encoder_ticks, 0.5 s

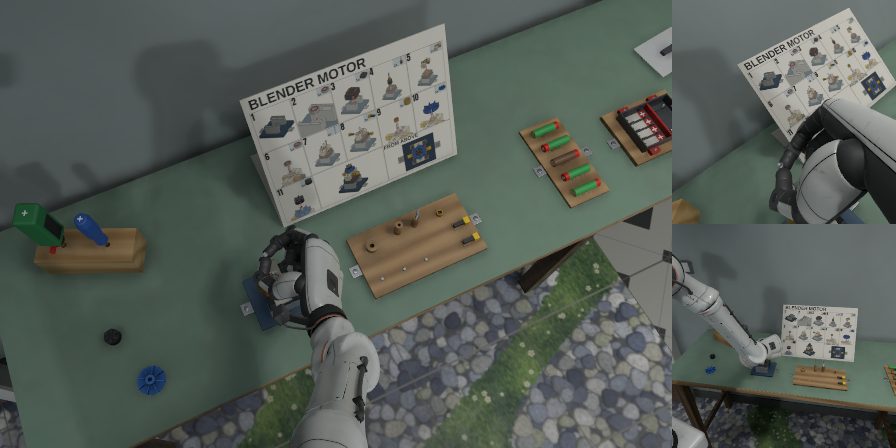R joints 20 24 128 -34 -48 102, 678 -32 943, 47 67 -57, 82 -57 0, 0, tips 25 56 154, 27 75 156, 9 64 89, -15 61 80, -31 59 72. Torso joints 527. Base. Camera 302 -98 1928, 39 -7 -92, -17 -99 0
2275,2324,3508,1663,1501,3208,0,25,56,154,27,75,156,9,64,89,-15,61,80,-31,59,72,527,0,0,2048

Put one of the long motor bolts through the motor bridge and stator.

2275,2332,3506,1668,1493,3208,0,26,61,152,28,69,153,9,64,89,-15,61,79,-31,59,72,527,0,0,2048
